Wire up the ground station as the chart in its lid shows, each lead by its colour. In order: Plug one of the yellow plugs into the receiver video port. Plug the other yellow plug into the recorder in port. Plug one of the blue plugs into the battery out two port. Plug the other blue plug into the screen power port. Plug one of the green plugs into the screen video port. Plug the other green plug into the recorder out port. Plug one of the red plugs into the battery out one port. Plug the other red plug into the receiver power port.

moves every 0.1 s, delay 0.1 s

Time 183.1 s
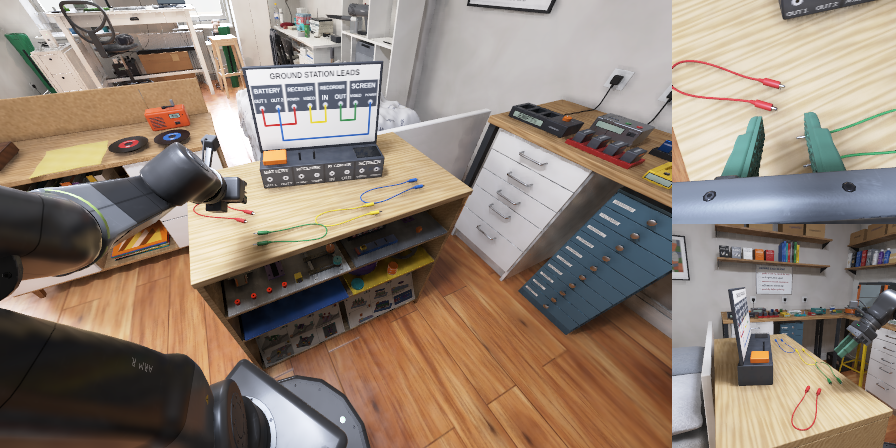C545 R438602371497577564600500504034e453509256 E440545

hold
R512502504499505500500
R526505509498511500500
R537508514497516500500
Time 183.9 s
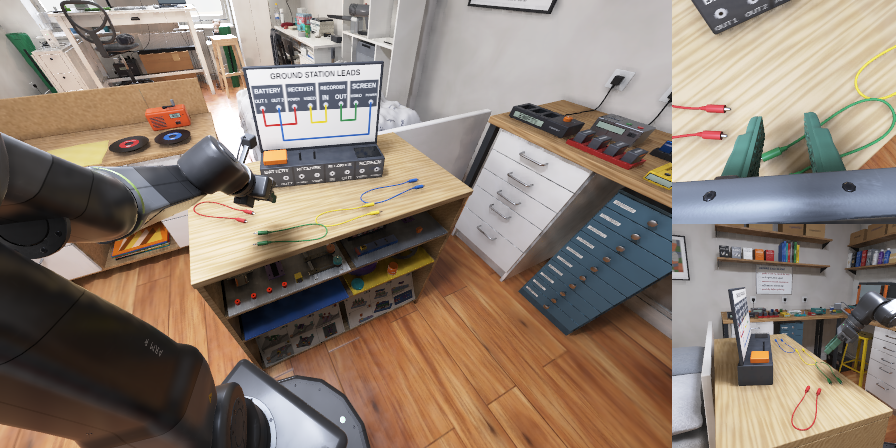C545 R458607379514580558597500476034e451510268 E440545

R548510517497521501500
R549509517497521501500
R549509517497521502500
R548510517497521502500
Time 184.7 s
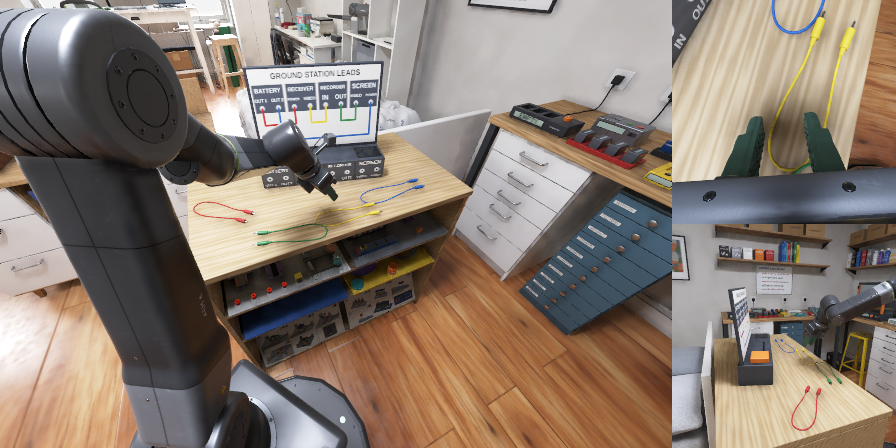C545 R503616395539587530561500421034e459520303 E440545

R544509516498520503500
R537507513499517502500
R529506509499513501500
R515503504500507501500
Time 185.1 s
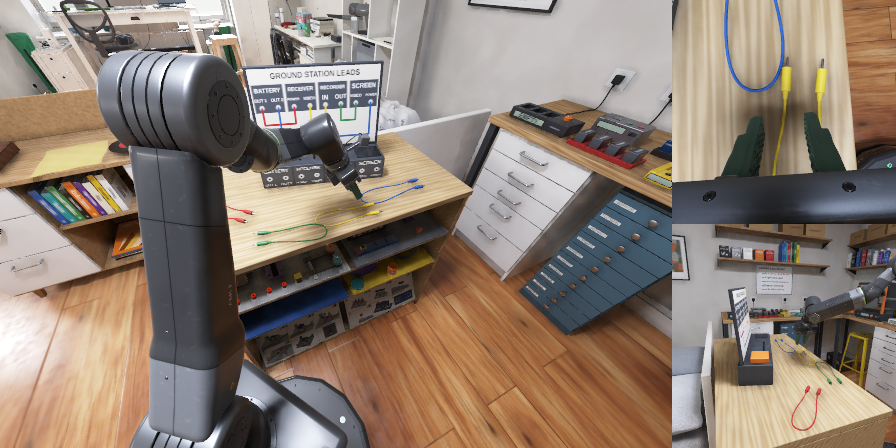C545 R520620401541590516537500407034e466528316 E440545

R504500501
hold
hold
hold
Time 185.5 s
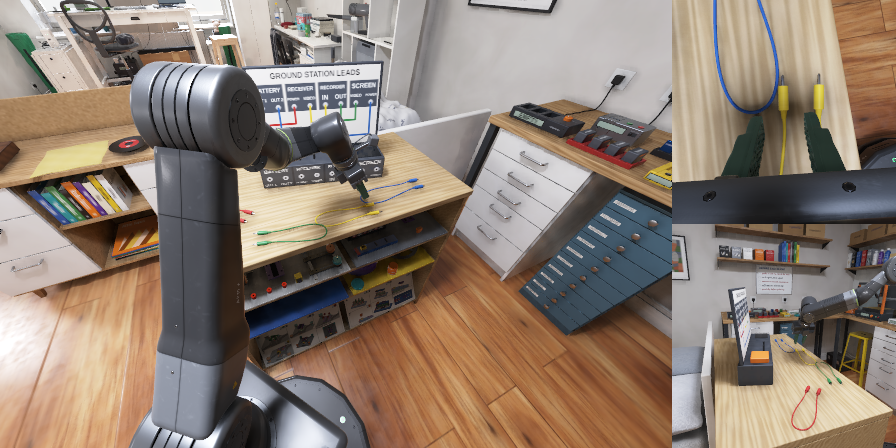C545 R523621402541590515534500406034e466529317 E440545

hold
hold
R499499499
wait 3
R503510501500501500500
R507521503500502500500
R509526504500502500500
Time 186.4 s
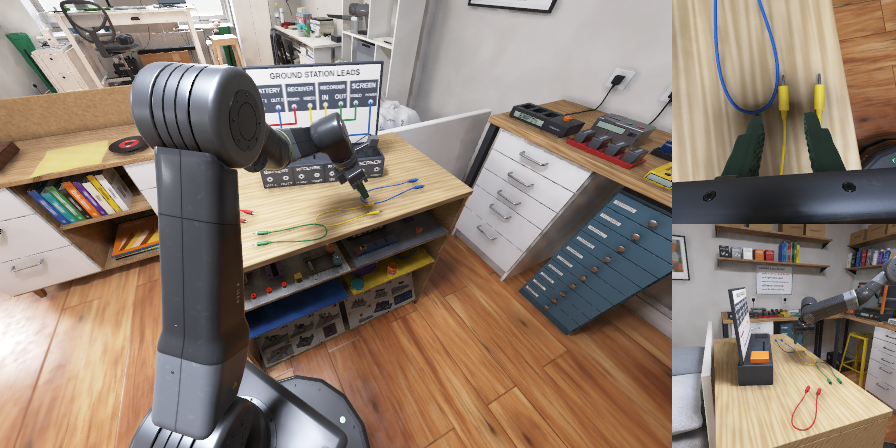C545 R524624403541590514533500406034e468531320 E440545

R508524503500502500500
R507519502
R505512501
R502505500
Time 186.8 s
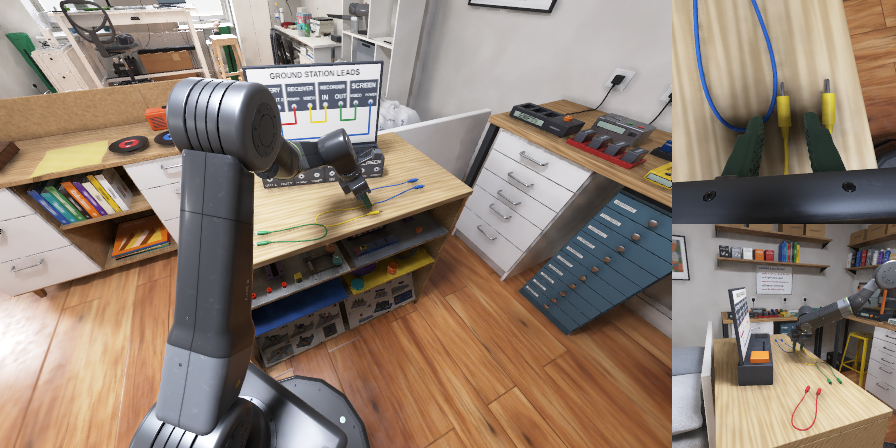C545 R527633404541590513531500405034e470534324 E440545

hold
hold
R500499499500500499466
hold
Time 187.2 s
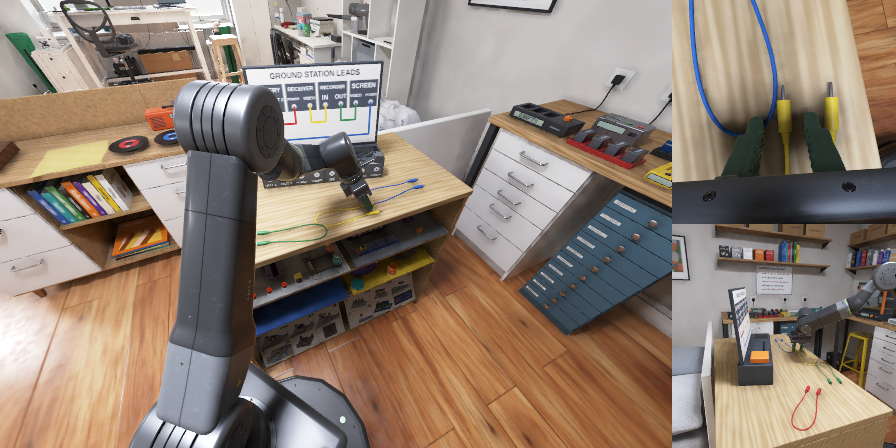C545 R528634404542590513531500405034e470535324 E440545

hold
hold
hold
hold
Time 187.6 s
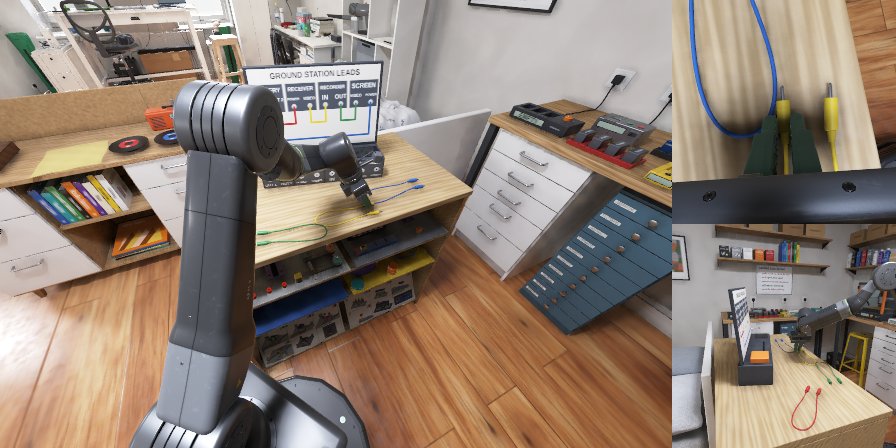C545 R528634404542590513531500405011e470535325 E440545

hold
hold
R494492499500497500500
R488485500500492500500
R482482503500485500500
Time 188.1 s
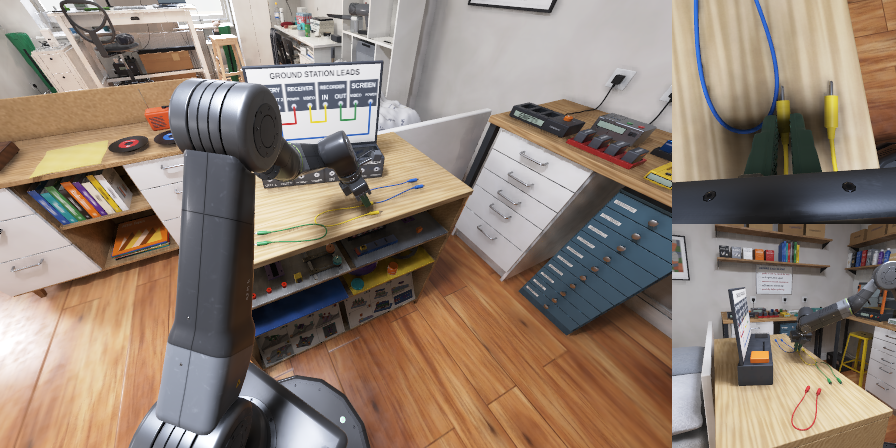C545 R525631404541590515536499407011e469533322 E440545

R478485507500479500500
R475489510500476501500
R474492512500474501500
R473494513501473500500
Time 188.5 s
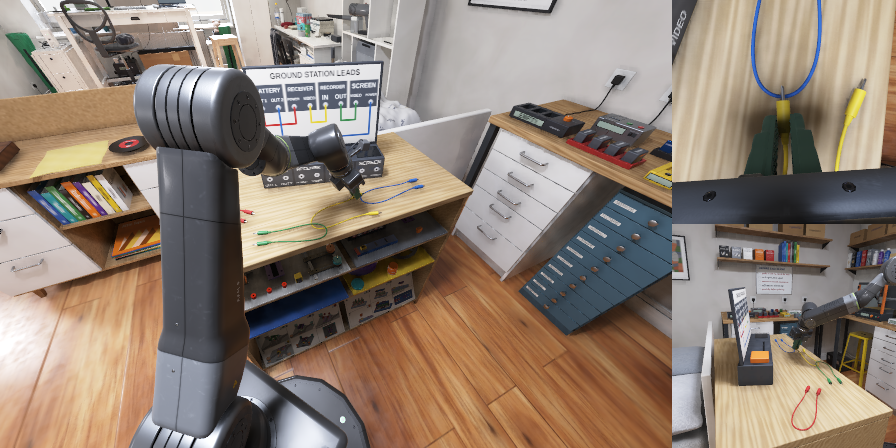C545 R517627408534590527562500421011e466530318 E440545

R473495512501472500500
R473496511500472500500
R472497511500472500500
R472498512500472500500
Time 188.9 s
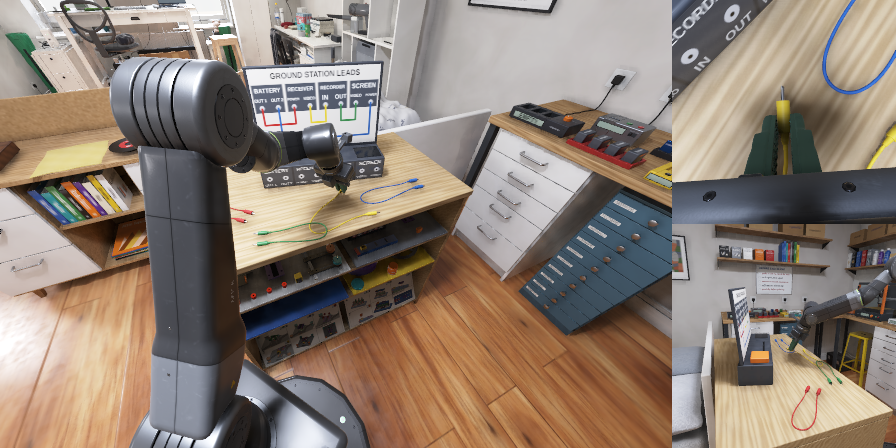C545 R504625414519590540591500458010e463527315 E440545

R472499511500473500500
R472500511500473501500
R473500511500473501500
R476500512500476500500
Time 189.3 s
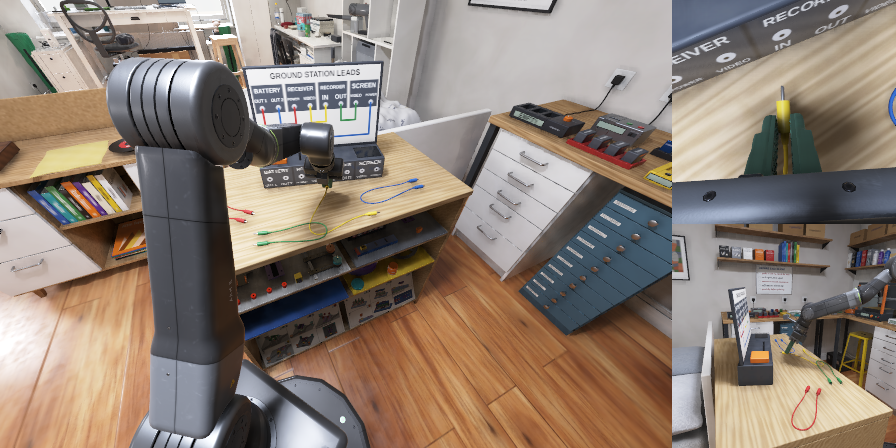C545 R492625419501590544600500498010e462528317 E440545

R481500513500481500500
R488500512500489500500
R494501510500495500500
R497500506
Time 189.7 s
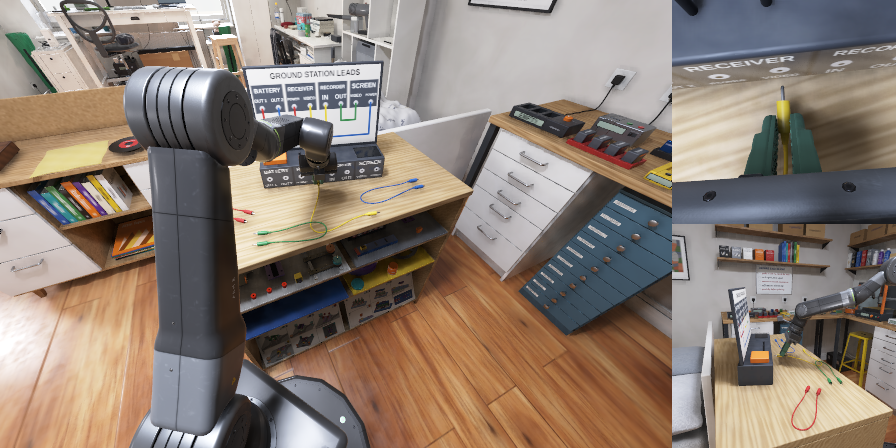C545 R486626425493590543599500517010e462531321 E440545

hold
hold
hold
hold
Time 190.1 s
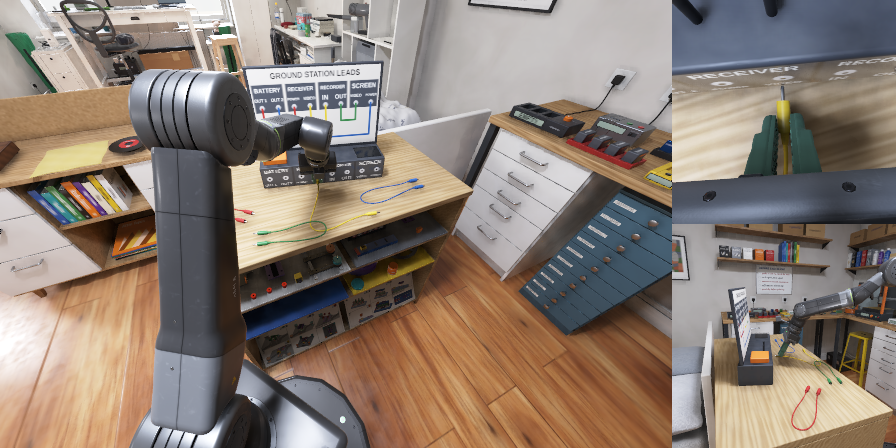C545 R486626425493590543599500517010e462531321 E440545

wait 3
R500499500
R501499502498500500500
R500499503497500499500
R499499505
R498499505
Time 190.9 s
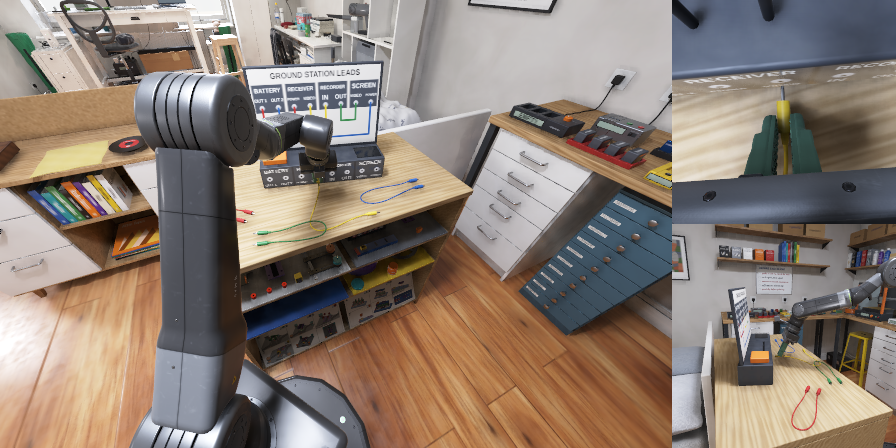C545 R486626426493591541599500517010e462533323 E440545

R499499505
R499499505
R499499506
R499499507
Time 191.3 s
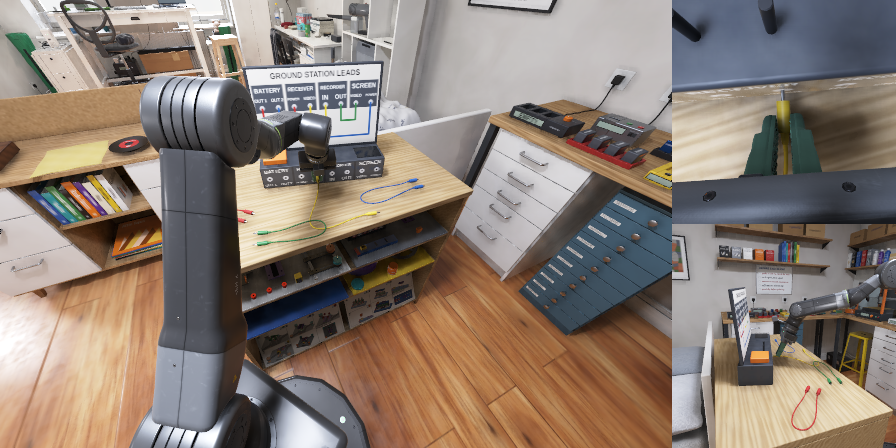C545 R485626429493591540599500517011e462534325 E440545

R499499507
R499499508501500500500
R498499510
R498499510
